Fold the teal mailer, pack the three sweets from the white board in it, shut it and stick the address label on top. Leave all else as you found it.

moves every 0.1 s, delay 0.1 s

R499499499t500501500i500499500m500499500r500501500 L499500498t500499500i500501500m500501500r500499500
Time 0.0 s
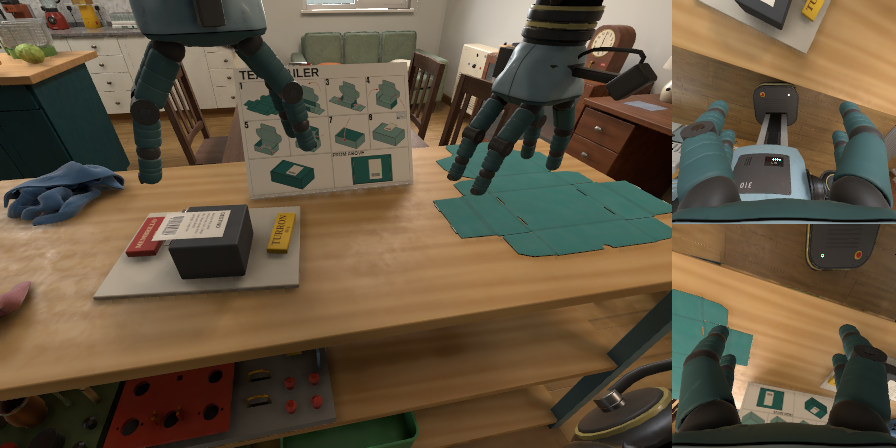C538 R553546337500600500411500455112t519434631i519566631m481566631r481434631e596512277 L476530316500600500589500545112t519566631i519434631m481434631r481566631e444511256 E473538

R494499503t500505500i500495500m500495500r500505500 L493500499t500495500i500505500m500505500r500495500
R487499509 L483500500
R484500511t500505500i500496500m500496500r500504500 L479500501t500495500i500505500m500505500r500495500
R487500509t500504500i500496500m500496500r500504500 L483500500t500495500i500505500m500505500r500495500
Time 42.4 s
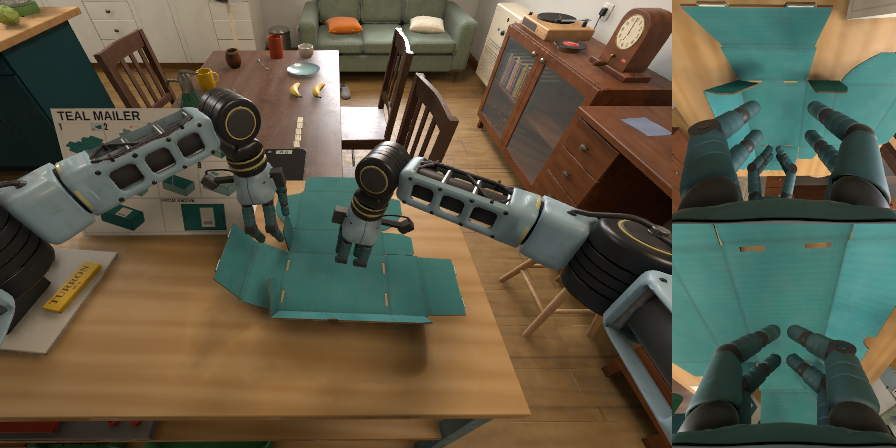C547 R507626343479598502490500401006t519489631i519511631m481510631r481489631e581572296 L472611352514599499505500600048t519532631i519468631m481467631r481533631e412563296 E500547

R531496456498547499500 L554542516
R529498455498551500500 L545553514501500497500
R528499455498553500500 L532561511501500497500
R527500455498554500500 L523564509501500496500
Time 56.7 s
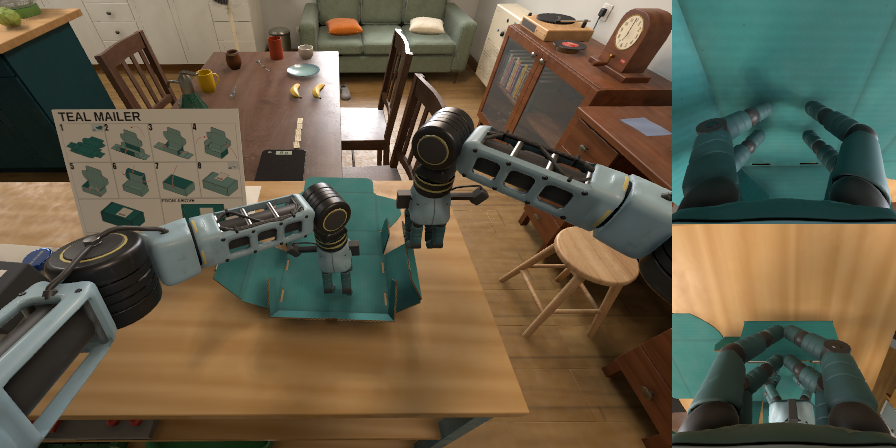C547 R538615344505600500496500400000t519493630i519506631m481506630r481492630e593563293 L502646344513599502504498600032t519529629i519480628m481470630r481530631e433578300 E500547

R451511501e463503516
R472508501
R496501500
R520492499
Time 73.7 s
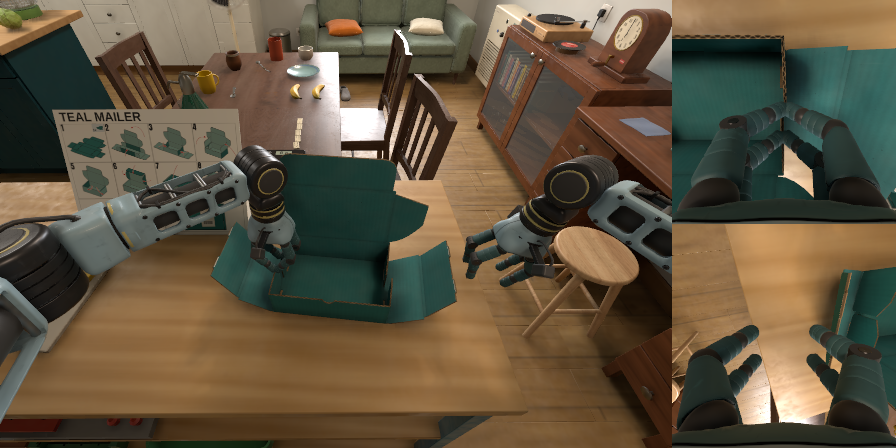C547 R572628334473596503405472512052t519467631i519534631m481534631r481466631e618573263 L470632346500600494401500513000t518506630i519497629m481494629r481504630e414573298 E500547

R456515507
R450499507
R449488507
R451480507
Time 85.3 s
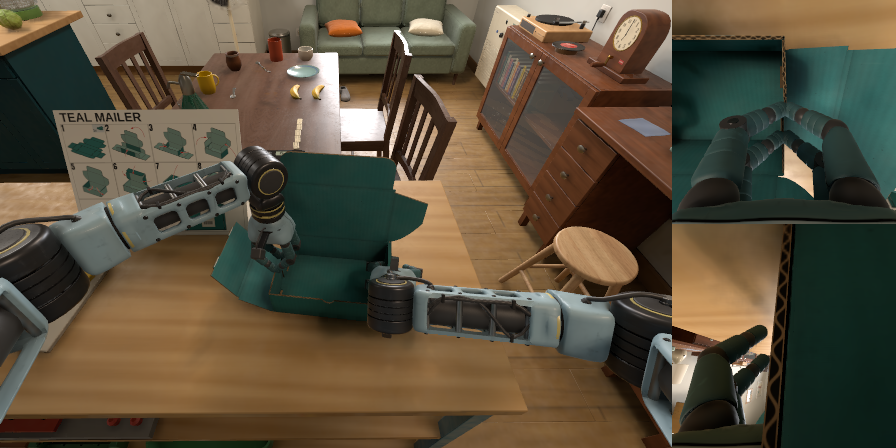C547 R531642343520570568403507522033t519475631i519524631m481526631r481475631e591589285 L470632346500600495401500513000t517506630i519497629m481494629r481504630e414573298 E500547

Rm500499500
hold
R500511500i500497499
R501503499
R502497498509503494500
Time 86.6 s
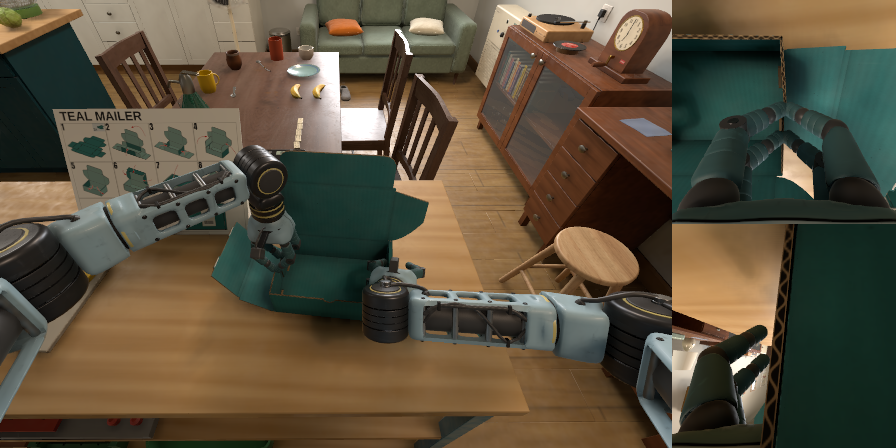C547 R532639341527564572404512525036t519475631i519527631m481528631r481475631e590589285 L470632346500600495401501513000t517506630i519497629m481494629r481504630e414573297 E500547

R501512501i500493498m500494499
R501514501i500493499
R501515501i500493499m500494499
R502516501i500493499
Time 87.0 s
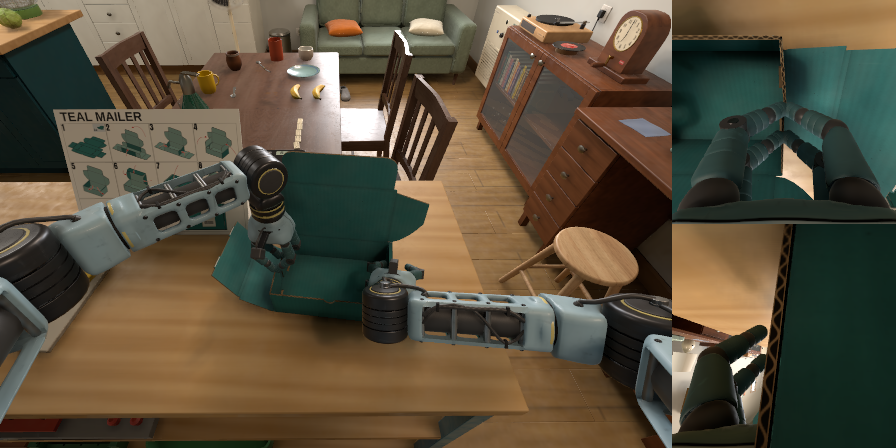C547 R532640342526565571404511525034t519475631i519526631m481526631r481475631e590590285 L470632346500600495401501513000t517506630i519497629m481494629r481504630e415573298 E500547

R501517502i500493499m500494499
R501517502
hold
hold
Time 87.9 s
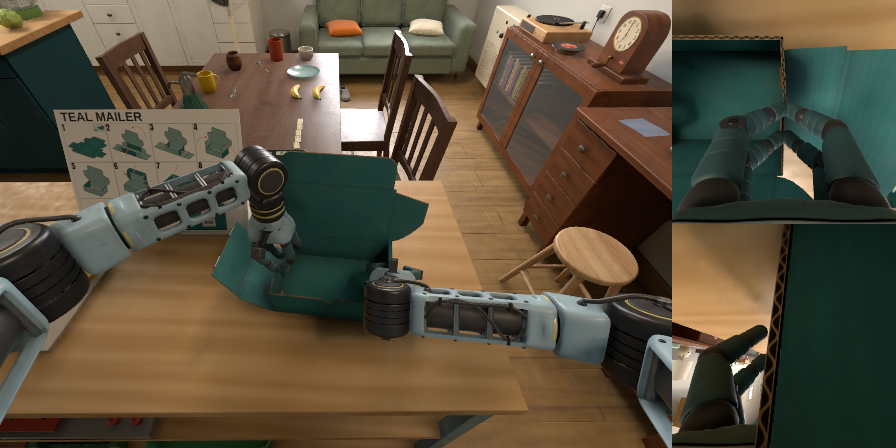C547 R531641342524569569403510524031t519477631i519524631m481525631r481477631e590589286 L470632347500600495401501513000t517506630i519497629m481494629r481504630e414573298 E500547

R500500501507500497500t500504500i500499500m500500501r500505500
R498498501507499499500t500504500i500499499m500499500r500505500
R497497501506497501500t500504500r500505500
R496497501505496502500t500504500r500505500
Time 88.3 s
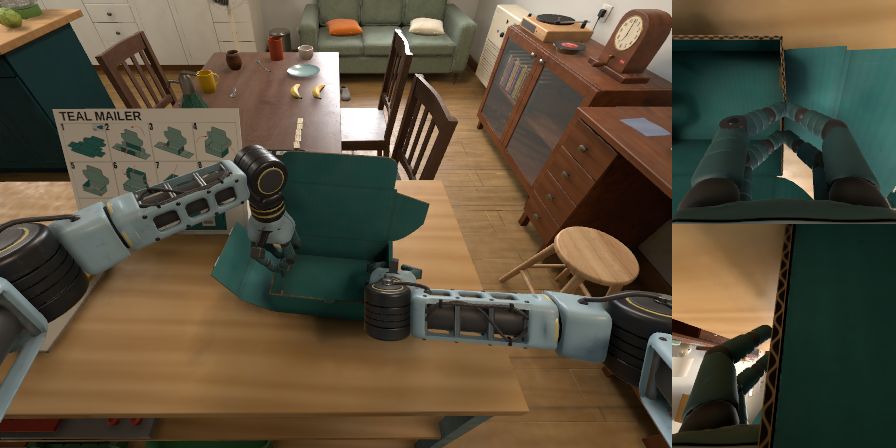C547 R531640341524566571403509523028t519482631i519526631m481526632r481483631e591589285 L470632346500600494401501513000t517506630i519497629m481494629r481504630e414573298 E500547

R495498501504495503500t500504501i500499500r500505500
R495499501503495503500t500504501i500499500r500505500
R495500502502496503500t500504500r500505500
R496501502501496503500t500506500i500499500r500505500
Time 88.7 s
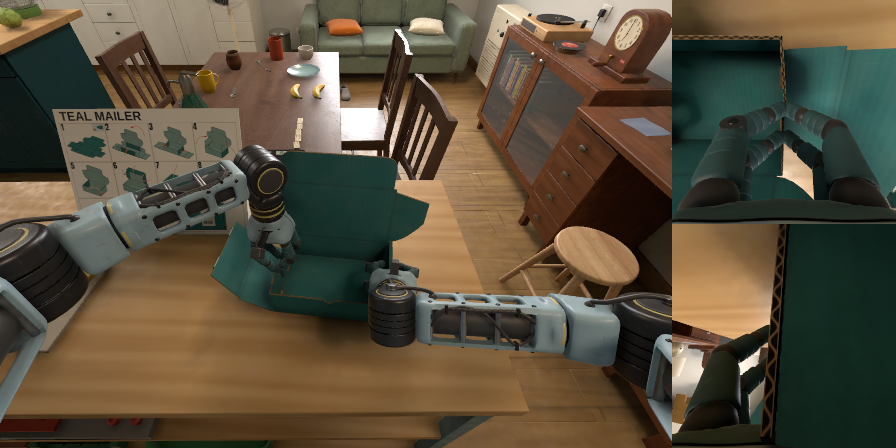C547 R530639341518564574402505519024t519487632i519527631m481525631r481488631e593588284 L470632346500600494401501513000t517506630i519497629m481494629r481504630e414573298 E500547

R496501502500496503500t500506500r500505500
R497501501t500505500r500505500
Rt500503499i500494499m500495499r500504499
Rt500514492i500475491m500475491r500522487
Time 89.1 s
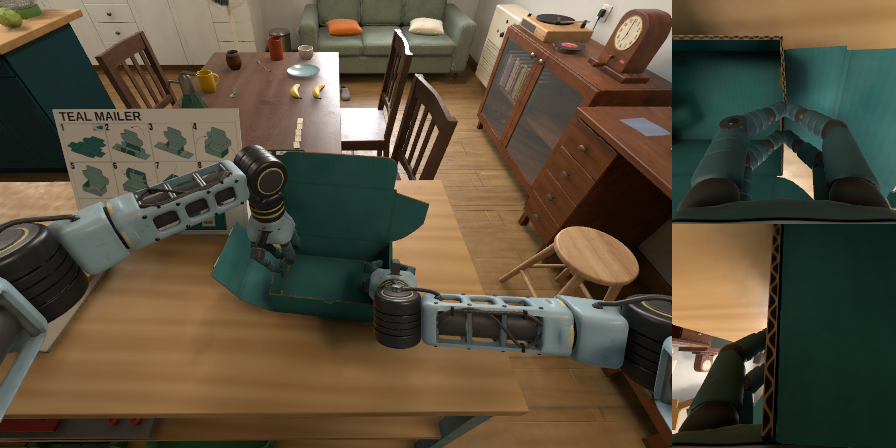C547 R529639341513565575401503515019t519492632i519527631m481525631r481492632e594588284 L470632346500600494401501513000t517506630i519497629m481494629r481504630e414573298 E500547

Rt500525483i500458478m500460478r500536472
Rt500529478i500456471m500458471r500540462
Rt500526481i500466478m500462474r500538465
Rm500463474
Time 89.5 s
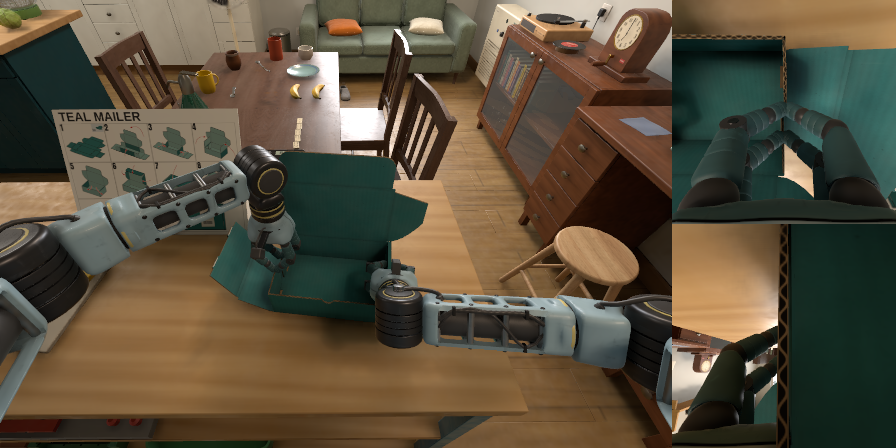C547 R529639342513565575401503515002t519497629i519515628m481515629r481497629e594588283 L470632346500600494401500513000t517506630i519497629m481494629r481504630e414573297 E500547

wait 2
R496500500500502499500t500521487i500472485m500468481r500532474
R495499500500503497500t500515491i500480491m500476487r500526482
R495500501500504496500t500512494i500486495m500481492r500521487
R495502501500504496500t500510495i500490497m500485494r500517490
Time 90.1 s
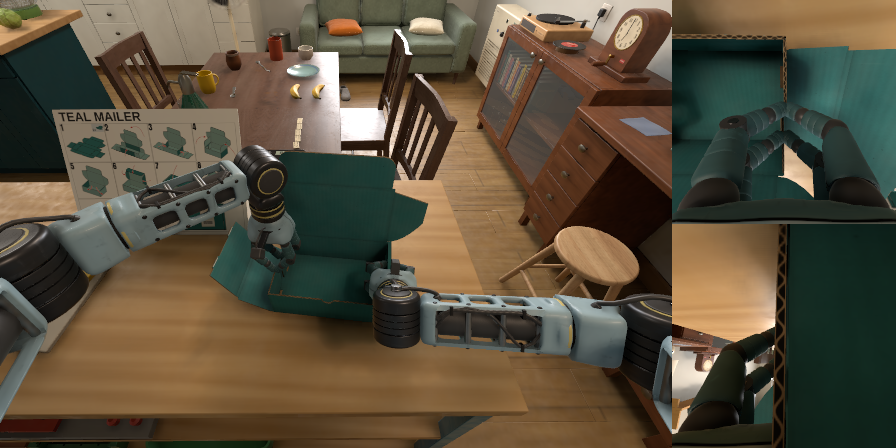C547 R529639341516565575402505517003t519496629i519516629m481515629r481496629e592588284 L470632346500600494401500513000t517506630i519497629m481494629r481504630e414573298 E500547

R496504501t500508496i500493498m500488495r500515491
R496506502t500507496i500495498m500490496r500514492
R496508502t500506497i500496499m500491497r500513493
R496510502t500506497i500497499m500492497r500512493
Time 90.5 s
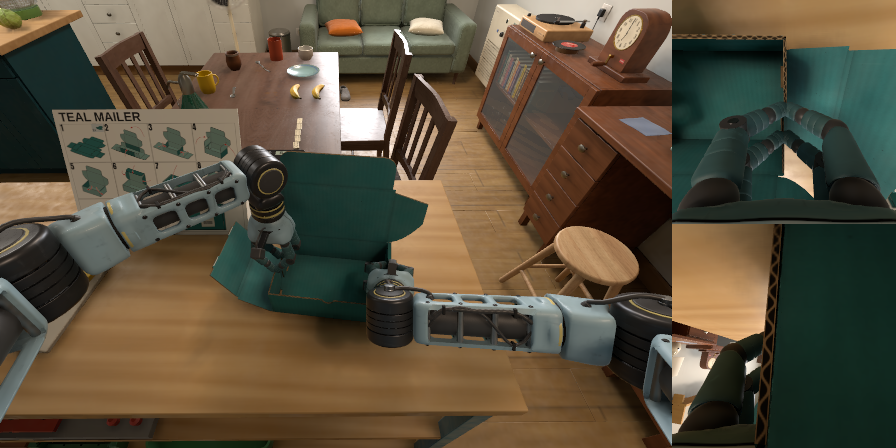C547 R528639342518565574402506519005t519495629i519516629m481516629r481496630e591589285 L470632346500600495401500513000t517506630i519497629m481494629r481504630e414573298 E500547

R496512502i500498500r500511494
R497514502t500506497i500494498m500493498
R497515502t500505497m500494498r500510495
R497516502i500495498
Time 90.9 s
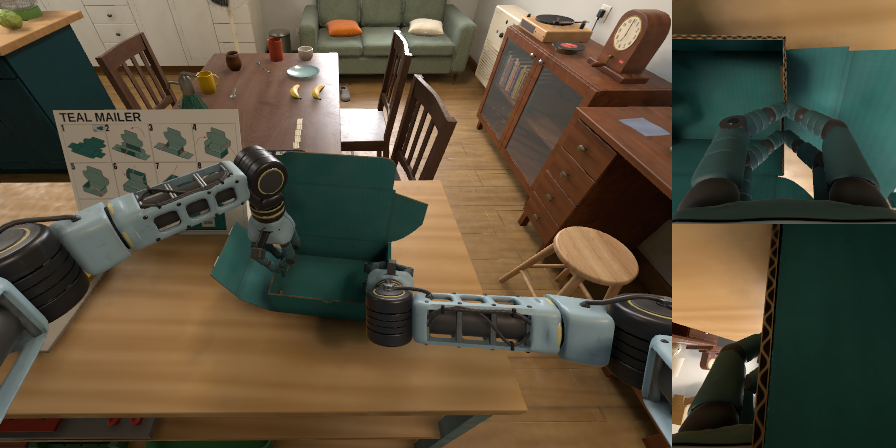C547 R528640342518565574402506519005t518495629i519516629m481516629r481495630e591589285 L470632347500600495401500513000t517506630i519497629m481494629r481504630e414573298 E500547

R497517502
R497518502m500495498
Rt500506498i500496499r500510495
hold
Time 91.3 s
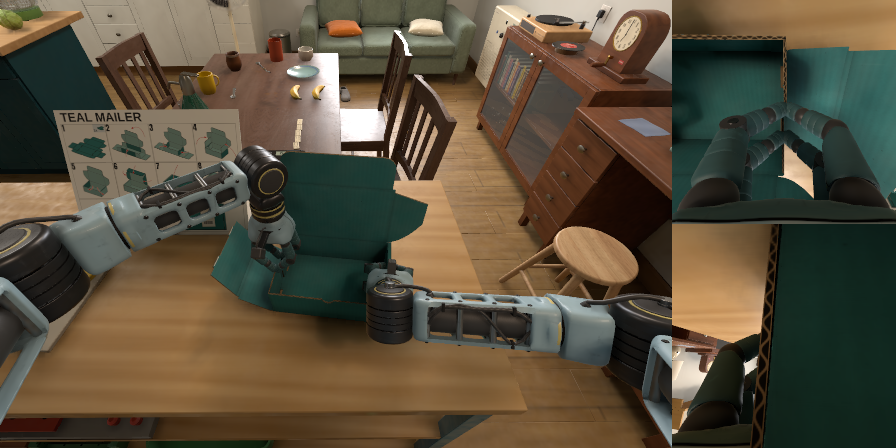C547 R528641342517567572402505519005t518494629i519516629m481515629r481494630e591589285 L470632347500600495401500513000t517506630i519497629m481495629r481504630e414573299 E500547

hold
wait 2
R498514503t500503499i500498500m500498500r500505498
R499512503t500500499i500501500m500501500r500501500
R500510503t500498500i500502500m500502500r500498500
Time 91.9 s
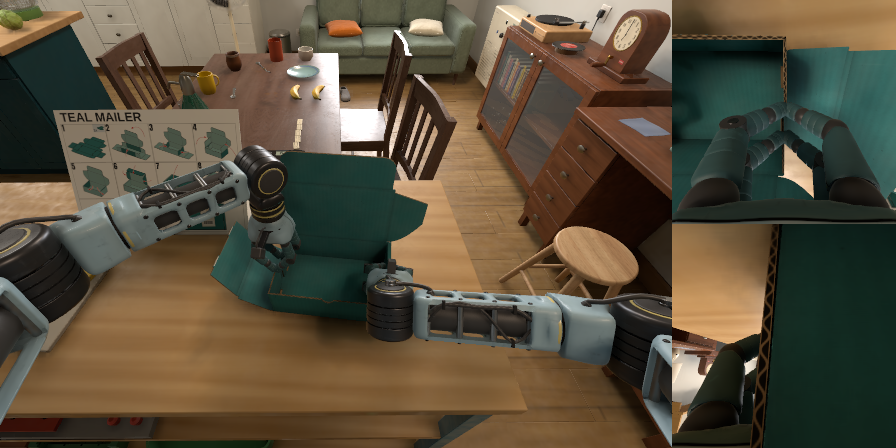C547 R528641342517568571402505518006t517494630i519516629m481515629r481494630e591589285 L470632347500600495401500513000t517506630i519497629m481495629r481504630e414573299 E500547

R501508503506501498500t500496500i500504500m500504500r500496500
R501506503t501485501i500512501m500512501r500485500
R502505502506502497500t501482501i500516502m500514502r500481500
R503504502505503496500t501487501i500517502m500509502r500486501
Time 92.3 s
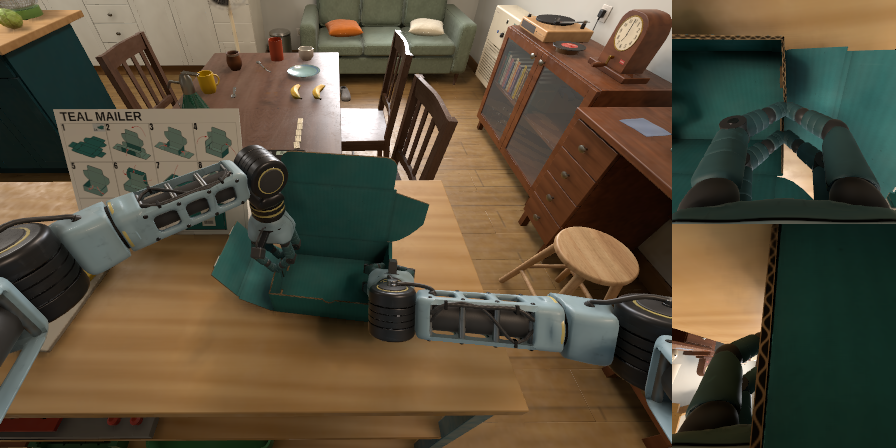C547 R529641341517568571402505518017t518488630i519520629m481520629r481489630e592589285 L470632346500600495401501513000t517506630i519497629m481495629r481504630e414573298 E500547

R503503502505504495500i500511501m500502501
R503502502i500503500m500497501
R503502502504503496500i500498500
R502501502
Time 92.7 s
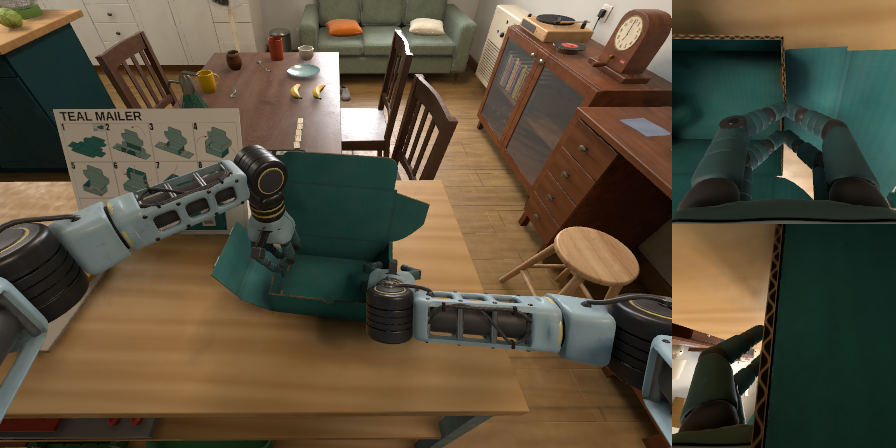C547 R530640341521566572402508521045t519475631i519536631m481527631r481475631e591589285 L470632346500600495401501513000t517506630i519497629m481495629r481504630e414573298 E500547

R502501502503502498500
R501500502m500497500
R501500502502502498500
R501499502i500498500m500496499
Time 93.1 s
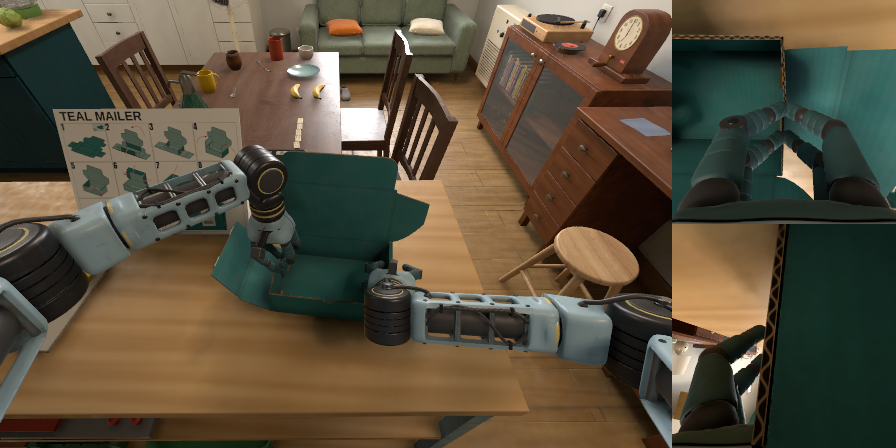C547 R530639341523565573403509522043t519475631i519534631m481527632r481475631e591590285 L470632346500600495401501513000t517506630i519497629m481495629r481504630e414573298 E500547

R501499502
hold
Rm500496499
Rm500496499
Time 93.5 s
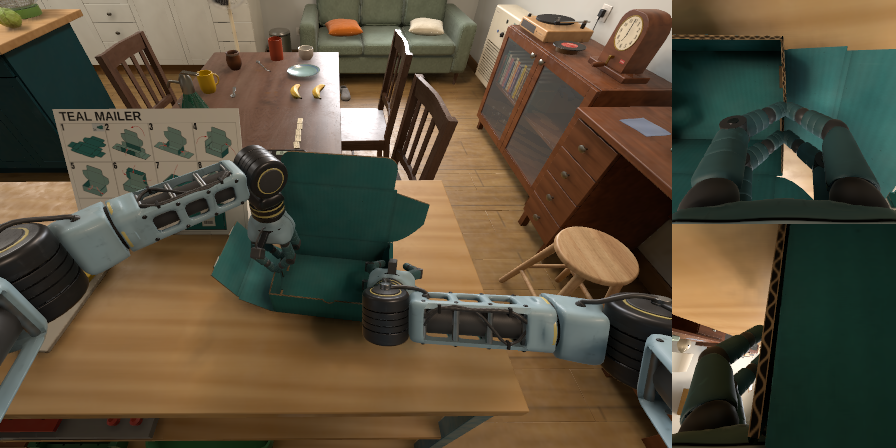C547 R530639341524564573403510523042t519475631i519533631m481526631r481475631e590590285 L470632346500600494401501513000t517506630i519497629m481495629r481504630e414573298 E500547

hold
Rm500496499
hold
R500501501t500505500i500494500m500498500r500506500
R500501501500499501500i500495500m500499500
R499500501t500505500i500500499
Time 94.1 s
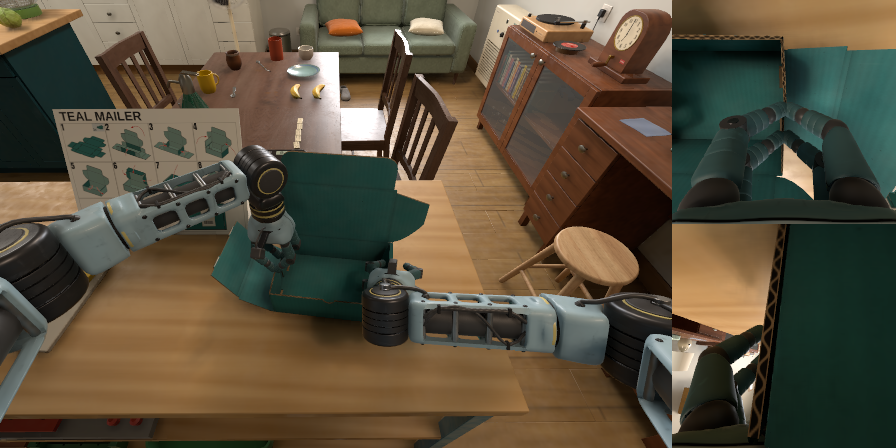C547 R531639341524564573403510523041t519476631i519532631m481526631r481476631e590590285 L470632346500600494401501513000t517506630i519497629m481494629r481504630e414573298 E500547

R498500501500498502500t500505500i500502500r500506500
R497500501500498502500t500505500m500499500r500506500
R497500501500497502500t500505500r500506500
R497501502500497502500t500505500r500506500e503496501
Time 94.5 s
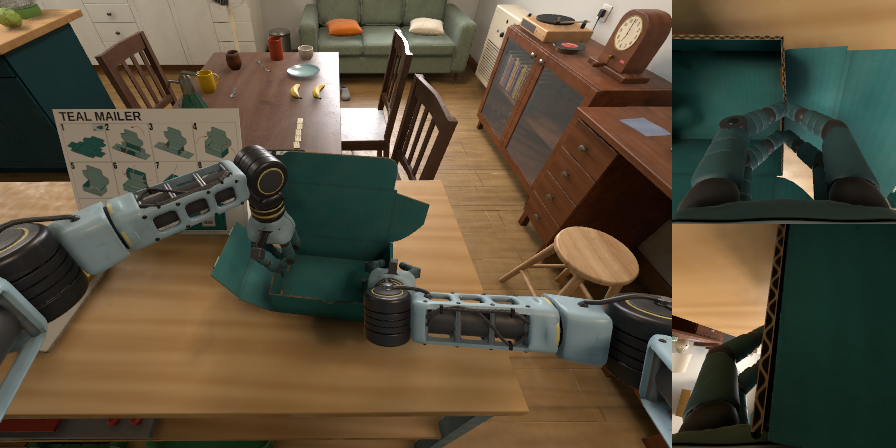C547 R530639341522564574403508522034t519483631i519533631m481526631r481484631e591589285 L470632346500600495401501513000t517506630i519497629m481494629r481504630e414573298 E500547

R497501502500497502500t500505500r500506500
R497501502500497502500t500505500r500506500
R496501502500498502500t500505500r500506500
R497501502500498502500t500505500r500506500
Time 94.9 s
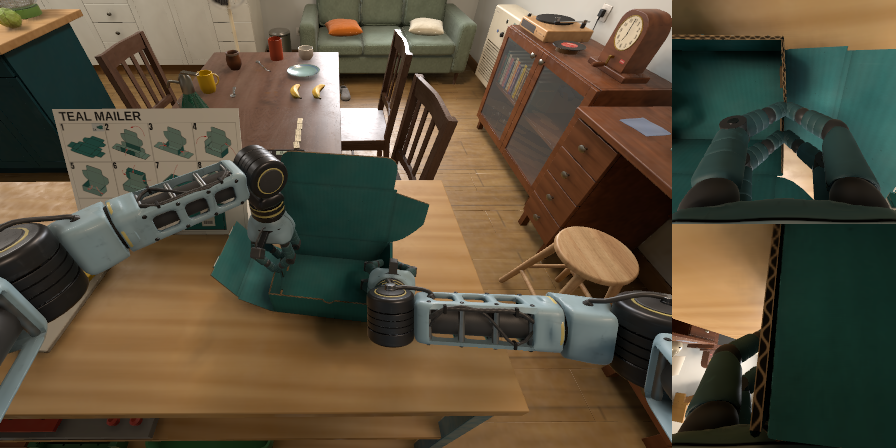C547 R529638341519564574402506519029t519489631i519534631m481525631r481490631e592588285 L470632346500600494401501513000t517506630i519497629m481494629r481504630e414573298 E500547

Rt500506500
R498501501t500506497i500489498m500489497r500511495
Rt500517489i500468490m500469487r500528481
Rt500526480i500452477m500456474r500540465
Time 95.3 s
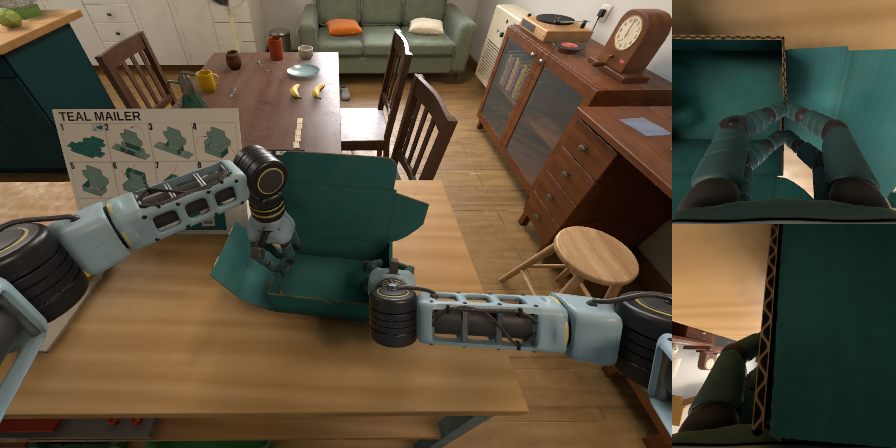C547 R529638342516564575402504518023t519493632i519533631m481524631r481493632e592588285 L470632346500600495401501513000t517506630i519497629m481494629r481504630e414573298 E500547

Rt500526480i500458476m500459472r500539463
Rt500524482i500468481m500461473r500537465
Rt500523483m500462474r500537466
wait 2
R496500501500501499500t500519488i500475487m500468481r500532474
R497500500500502498500t500513492i500483492m500475487r500525482
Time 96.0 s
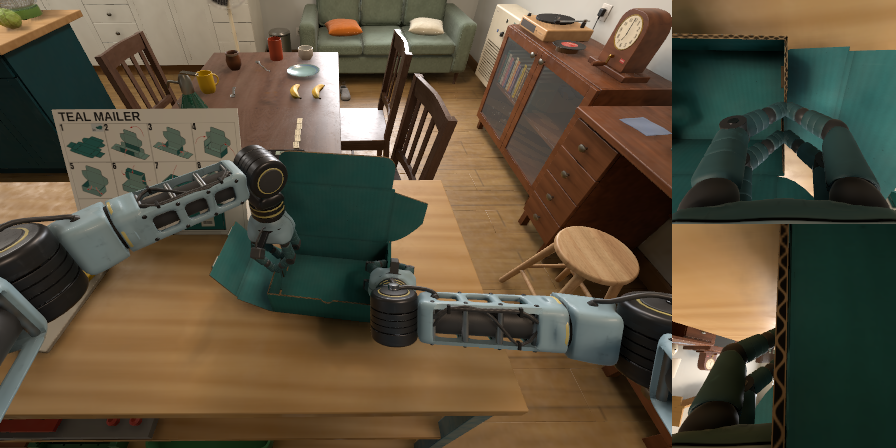C547 R529639342516564575402505518003t518498628i519516628m481516629r481498629e592588284 L470632346500600494401500513000t517506630i519497629m481494629r481504630e414573298 E500547

R497501501t500510495i500489496m500481491r500520487
R498503501500502498500t500507496i500493497m500484493r500517490
R498505501500502498500t500506497i500496498m500487495r500514492
R498507501t500505498i500497499m500489496r500512493
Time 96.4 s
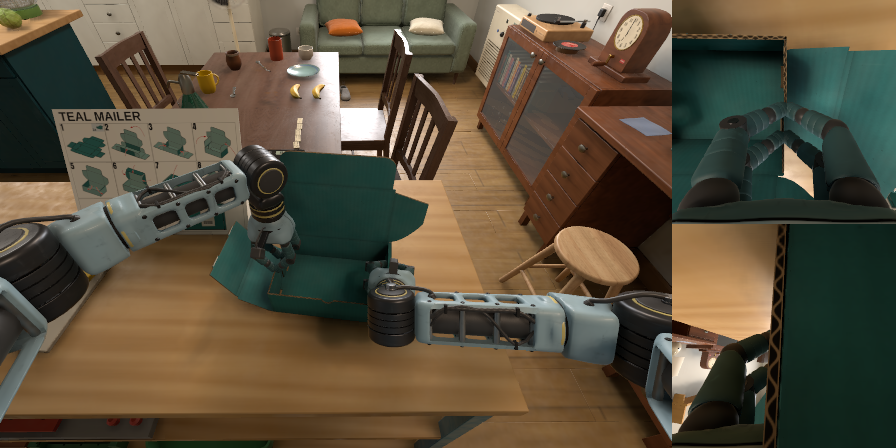C547 R529639342519564574402506519004t518497628i519518628m481517629r481497629e591588285 L470632346500600494401501513000t517506630i519497629m481494629r481504630e414573298 E500547

R497508501t500504499i500498500m500490497r500511495
R497510501t500503499i500499500m500491497r500510495
R498512501m500492497r500509495
R498514501t500504498i500499500r500510494
